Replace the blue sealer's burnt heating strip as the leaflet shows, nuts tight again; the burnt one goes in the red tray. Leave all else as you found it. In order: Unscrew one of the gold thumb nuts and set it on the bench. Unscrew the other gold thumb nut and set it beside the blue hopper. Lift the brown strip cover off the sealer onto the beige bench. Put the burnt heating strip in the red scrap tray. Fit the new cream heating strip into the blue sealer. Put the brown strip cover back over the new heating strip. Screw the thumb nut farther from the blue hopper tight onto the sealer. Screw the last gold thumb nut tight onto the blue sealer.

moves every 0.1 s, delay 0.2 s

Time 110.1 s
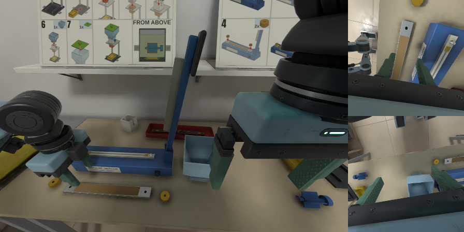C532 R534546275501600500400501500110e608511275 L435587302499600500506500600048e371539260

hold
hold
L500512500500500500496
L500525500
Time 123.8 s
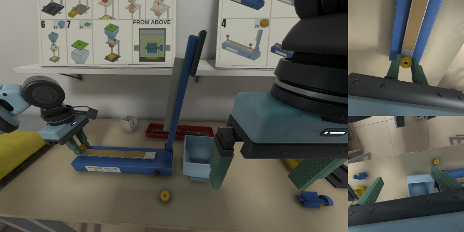C532 R534546275501600500400501500110e608511275 L422586324500600500493500400025e374537263

hold
hold
L500501500500522500500e500498500
L500501500500544501500
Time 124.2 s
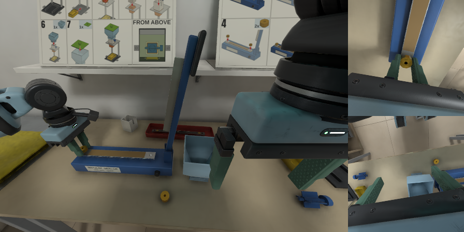C532 R534546275501600500400501500110e608511275 L422587324500600500493500400025e374537264

L500501500500552501500
L500501500500552501500e499502499
L500501500501552501500
L500501500501552501500
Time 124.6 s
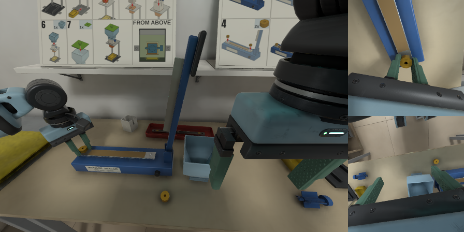C532 R534546275501600500400501500110e608511275 L422587324500600500436500424025e374538264

L500501500500552500500e499501499
L500501500500552500500
L500501500501552501500
L500501500501552501500e499501499
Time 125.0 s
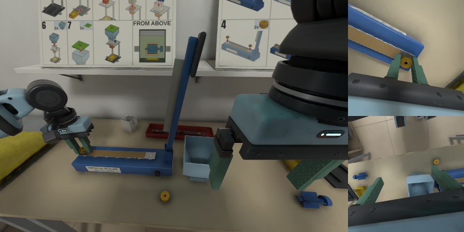C532 R534547275501600500400501500110e608511275 L422588324500600500400500493025e374539264

L500501500501552501500
L500501500501553501500
L500501500501553501500e499500499
L500501500501552501500
